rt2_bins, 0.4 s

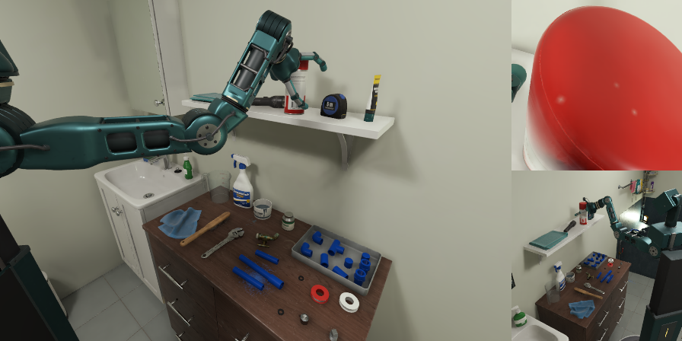R 695 339 597, 73 44 -53, 51 -86 -2, 129, tips 0 -77 153, 59 34 153, -63 36 153. Camera 464 -391 654, 10 90 -42, 99 -11 0

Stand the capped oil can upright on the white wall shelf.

0 107 115 132 128 128 128 42 128 133 128 128 128 128 129 128 128
